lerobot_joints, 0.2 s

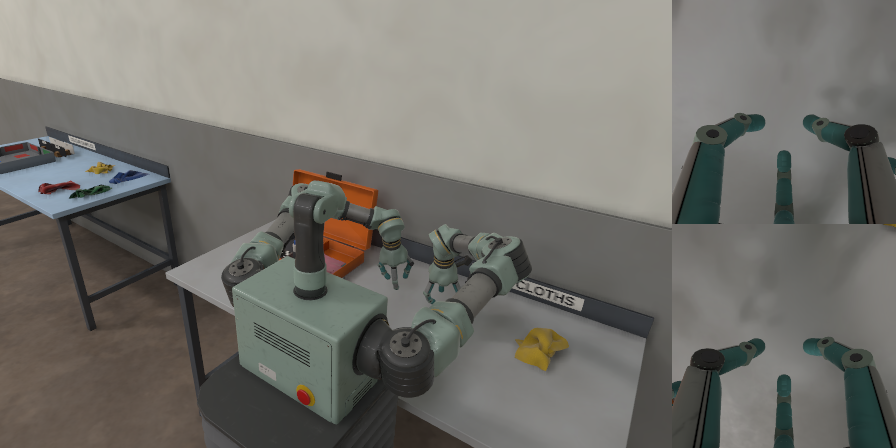R joints 104 13 -117 79 -104 73 15, 616 -52 135, 24 3 -97, -84 -49 -23, 50, tips 0 -33 147, 29 17 146, -28 16 146. L joints 103 23 -115 83 -107 75 8, 619 118 134, 24 -4 -97, 83 -51 23, 50, tips 0 33 146, 29 -16 147, -29 -16 147. Torso joints 369. Base. Camera -553 -495 966, 72 54 -43, 60 -80 1
{"right_j1.pos": 104.5, "right_j2.pos": 13.1, "right_j3.pos": -116.6, "right_j4.pos": 79.3, "right_j5.pos": -104.2, "right_j6.pos": 73.4, "right_j7.pos": 15.1, "right_grip.pos": 35, "right_thumb_x.pos": 0.0, "right_thumb_y.pos": -33.0, "right_thumb_z.pos": 146.9, "right_index_x.pos": 28.8, "right_index_y.pos": 16.6, "right_index_z.pos": 146.4, "right_middle_x.pos": -28.3, "right_middle_y.pos": 16.5, "right_middle_z.pos": 146.5, "left_j1.pos": 103.5, "left_j2.pos": 22.7, "left_j3.pos": -114.6, "left_j4.pos": 83.4, "left_j5.pos": -107.3, "left_j6.pos": 74.6, "left_j7.pos": 8.3, "left_grip.pos": 35, "left_thumb_x.pos": 0.0, "left_thumb_y.pos": 33.2, "left_thumb_z.pos": 146.4, "left_index_x.pos": 28.5, "left_index_y.pos": -16.4, "left_index_z.pos": 146.7, "left_middle_x.pos": -28.8, "left_middle_y.pos": -16.3, "left_middle_z.pos": 147.0, "t1.pos": 368.6, "forward.pos": 0.0, "left.pos": 0.0, "turn_left.pos": 0.0}

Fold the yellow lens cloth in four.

{"right_j1.pos": 104.5, "right_j2.pos": 13.1, "right_j3.pos": -116.6, "right_j4.pos": 79.4, "right_j5.pos": -104.2, "right_j6.pos": 73.4, "right_j7.pos": 15.2, "right_grip.pos": 35, "right_thumb_x.pos": 0.0, "right_thumb_y.pos": -33.1, "right_thumb_z.pos": 146.9, "right_index_x.pos": 29.0, "right_index_y.pos": 16.6, "right_index_z.pos": 146.4, "right_middle_x.pos": -28.3, "right_middle_y.pos": 16.6, "right_middle_z.pos": 146.4, "left_j1.pos": 103.5, "left_j2.pos": 22.8, "left_j3.pos": -114.6, "left_j4.pos": 83.6, "left_j5.pos": -107.3, "left_j6.pos": 74.6, "left_j7.pos": 8.4, "left_grip.pos": 35, "left_thumb_x.pos": 0.0, "left_thumb_y.pos": 33.2, "left_thumb_z.pos": 146.4, "left_index_x.pos": 29.0, "left_index_y.pos": -16.7, "left_index_z.pos": 146.8, "left_middle_x.pos": -28.9, "left_middle_y.pos": -16.3, "left_middle_z.pos": 146.9, "t1.pos": 368.6, "forward.pos": -0.8, "left.pos": -59.3, "turn_left.pos": -0.1}
